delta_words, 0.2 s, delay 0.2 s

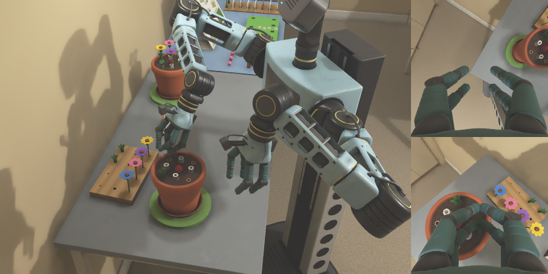R -118 822 972, -46 82 -33, -58 0 81, 0, tips 19 -5 130, 19 8 131, -19 12 131, -19 -12 131. L 88 708 714, -25 96 -8, -34 0 94, 35, tips 19 26 131, 19 -26 131, -19 -26 131, -19 26 131. Base. Camera 1038, 0 63 78, 100 0 0

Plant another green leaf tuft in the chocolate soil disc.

R left 1 down 8 away 1t500503499i500497498m500493498r500507498 L right 0 open 1t500500500i500500500m500500500r500500500 B500500500
